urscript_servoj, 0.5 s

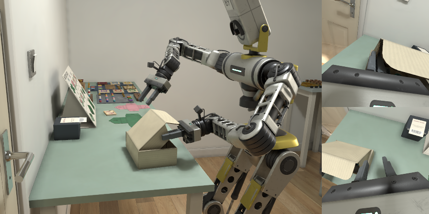R joints 113 54 -115 130 55 -53 59, 468 -137 190, 64 26 -72, 48 -87 11, 40. L joints 54 38 -98 127 -32 -97 101, 452 122 114, 99 8 -14, 9 -99 6, 2. Torso joints 403. Base. Camera 761 1150 497, -27 -93 -25, -96 27 3
servoj([1.9653, 0.9437, -1.9997, 2.2612, 0.9608, -0.9321, 1.0247]) # right
rq_move(162) # right
servoj([0.9381, 0.6651, -1.7151, 2.2107, -0.5628, -1.6886, 1.7591]) # left
rq_move(250) # left
set_torso([0.403])
set_base([0.000, 0.000, 0.0000])

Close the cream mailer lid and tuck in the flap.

servoj([2.0792, 0.6119, -1.9052, 1.8747, 1.7284, -1.1861, 0.1915]) # right
rq_move(118) # right
servoj([0.9387, 0.6657, -1.7110, 2.2116, -0.5471, -1.6867, 1.7578]) # left
rq_move(255) # left
set_base([0.000, 0.000, 0.0001])
